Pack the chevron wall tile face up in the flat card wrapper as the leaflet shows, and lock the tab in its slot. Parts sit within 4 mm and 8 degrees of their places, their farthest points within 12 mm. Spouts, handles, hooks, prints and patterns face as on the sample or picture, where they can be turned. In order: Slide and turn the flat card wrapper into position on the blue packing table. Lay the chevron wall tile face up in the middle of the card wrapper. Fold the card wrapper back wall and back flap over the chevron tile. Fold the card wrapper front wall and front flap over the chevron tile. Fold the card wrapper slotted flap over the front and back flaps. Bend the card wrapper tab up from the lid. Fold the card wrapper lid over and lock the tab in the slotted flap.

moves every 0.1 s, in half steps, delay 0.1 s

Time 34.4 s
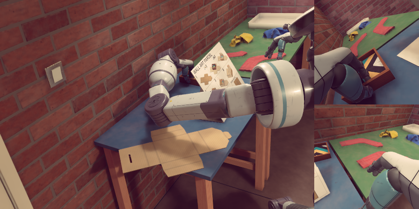C528 R639679670459591491490505599119t521486652i530630654m506630655e747693599 L523704695514598516438521425008t522456654i530428655m506427655e481676559

Lt500497499i500504499m500501500
Lt501485494i500512495m500504497
Lt503473488i499520492m500508495
Lt504467486i499523490m501511495
Lt504468486
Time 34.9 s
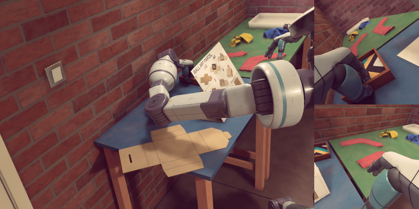C528 R639679670459591491490505599119t521486652i530630654m506630655e747693599 L523704695514598516438521425003t522453653i530430655m506429654e481676559

hold
Lm500510495
hold
hold
hold
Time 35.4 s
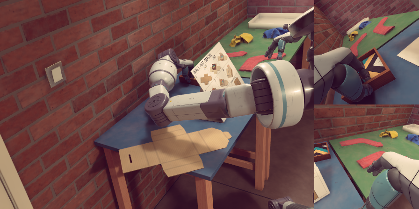C528 R639679670459591491490505599119t521486652i530630654m506630655e747693599 L523704695513598516438521425002t522453653i531430655m506429654e481676559

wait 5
L500496500
L500492500501500498500
L498486499504500498500
L498482496505500496500
L494478494505500496500
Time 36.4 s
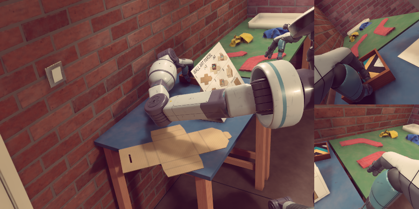C528 R639679670459591491490505599119t521486652i530630654m506630655e747693599 L523702695514597518438523425002t522453653i531430655m506429654e481676558

L491474492505500496500
L486474489
L483478485
L484484488
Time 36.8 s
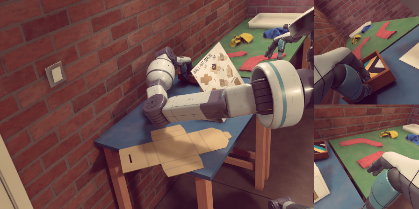C528 R639679670458591491490505599119t521486652i530630654m506630655e747693599 L521698693516597520438525425003t522452653i531430655m506428654e480675556

L489490491
hold
L500496500
Le498494499
